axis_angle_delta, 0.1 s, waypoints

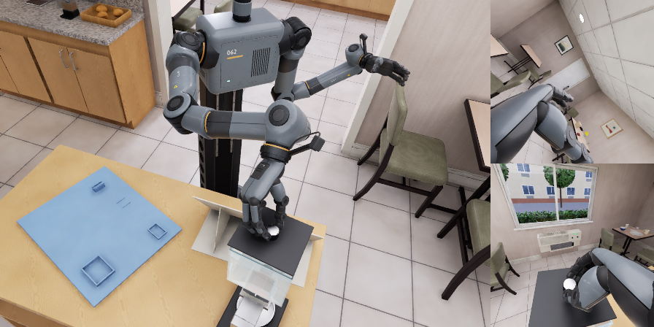R 784 -267 526, 56 8 -82, 15 -99 0, 19, tips 17 31 123, 25 67 125, 6 65 124, -14 43 56. L 342 484 473, 82 -56 13, -57 -82 1, 96, tips 17 13 122, 29 -106 123, 6 -107 125, -18 -107 121. Base. Camera 1077 -512 1105, -60 34 -73, 43 90 7

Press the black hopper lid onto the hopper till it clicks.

right position: -0.1 0.0 0.1; rotation: 0.34 -0.18 0.92 0.1; gripper: 0.4; thumb: 0.5 3.1 -1.3; index: -0.2 -1.9 -0.6; middle: 0.0 -1.5 -0.6; ring: 0.0 0.0 0.0
left position: 0.0 0.0 0.1
base: 0.0 0.0 0.0
